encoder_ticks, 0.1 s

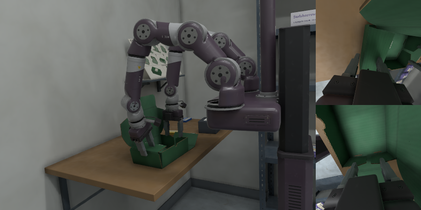R joints -16 40 17 112 0 11 -68, 389 -95 81, 1 0 -100, 99 -11 1, 67. L joints 6 36 31 100 51 28 -60, 403 144 84, -3 -36 -93, -10 -93 37, 52. Torso joints 762. Base. Camera -152 1031 433, 48 -87 -16, -88 -47 -8
1867,2508,2236,3323,2042,2169,1280,67,2115,2454,2398,3181,2629,2361,1363,52,762,0,0,2048

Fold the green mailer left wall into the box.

1868,2519,2239,3316,2046,2165,1275,68,2047,2508,2327,3197,2490,2334,1567,45,762,0,0,2048
